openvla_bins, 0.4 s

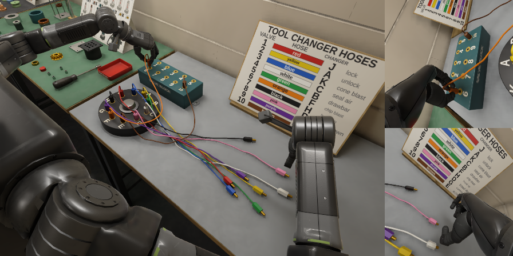R 281 76 675, 0 69 73, 58 -59 56, 32, tips 16 15 110, 16 79 112, 6 44 74, -10 41 66, -21 39 60. L -180 -284 993, 4 42 91, -100 9 0, 7, tips 15 -33 124, 25 -54 126, 6 -56 124, -11 -43 56, -22 -42 51. Base. Camera 645, 0 -68 -73

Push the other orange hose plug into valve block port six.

128 128 128 128 128 128 50 129 132 128 128 122 128 128 128 128 128 128 128 128 128 128 128 131 131 128 128 128 0 128 128 128 128 128 128 128 129 128 128 128 128 128 128 128 128 128 128
